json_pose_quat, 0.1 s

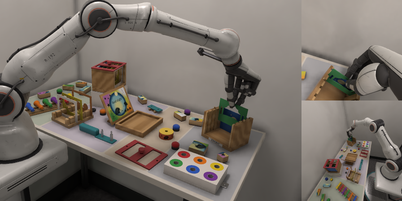R 682 -510 163, 3 -1 -100, 94 -33 3, 0, tips 21 58 176, 33 76 178, 8 76 178, -14 61 79, -31 60 72. Base. Camera -362 -746 581, 79 47 -39, 53 -85 5
{"arm": {"position": [0.682, -0.510, 0.163], "rotation": [0.015, 0.815, 0.579, 0.009], "gripper": 0.000, "thumb": [0.021, 0.058, 0.176], "index": [0.033, 0.076, 0.178], "middle": [0.008, 0.076, 0.178], "ring": [-0.014, 0.061, 0.079], "little": [-0.031, 0.060, 0.072]}, "base": [0.000, 0.000, 0.000]}

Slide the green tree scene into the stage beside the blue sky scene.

{"arm": {"position": [0.682, -0.510, 0.134], "rotation": [0.016, 0.815, 0.579, 0.010], "thumb": [0.022, 0.072, 0.172], "index": [0.032, 0.069, 0.176], "middle": [0.008, 0.068, 0.174], "ring": [-0.015, 0.060, 0.079], "little": [-0.031, 0.060, 0.073]}}
